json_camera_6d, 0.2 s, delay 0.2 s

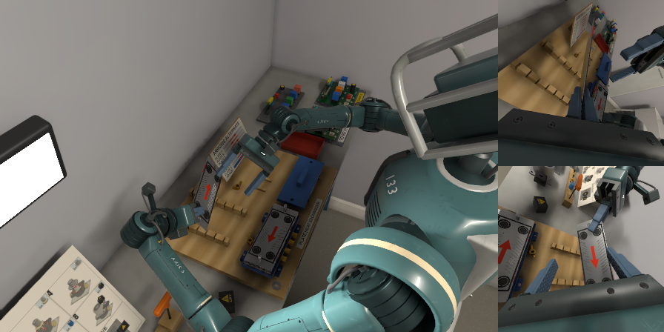R -37 41 992, -63 77 11, -73 -53 -44, 91. L -132 117 962, 46 -8 88, 84 -27 -46, 3. Base. Camera 946, 2 -71 -71
{"right": {"position": [-0.037, 0.041, 0.992], "rotation": [0.282, 0.359, -0.889, -0.726, -0.526, -0.443], "gripper": 0.091}, "left": {"position": [-0.132, 0.117, 0.962], "rotation": [-0.273, -0.960, 0.060, 0.844, -0.269, -0.464], "gripper": 0.003}, "base": [0.000, 0.000, 0.000]}

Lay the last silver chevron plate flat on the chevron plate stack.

{"right": {"position": [-0.044, 0.039, 0.991], "rotation": [0.303, 0.367, -0.880, -0.706, -0.533, -0.466], "gripper": 0.091}, "left": {"position": [-0.094, 0.128, 0.939], "rotation": [-0.471, -0.870, 0.142, 0.715, -0.471, -0.516], "gripper": 0.000}, "base": [0.000, 0.000, 0.000]}
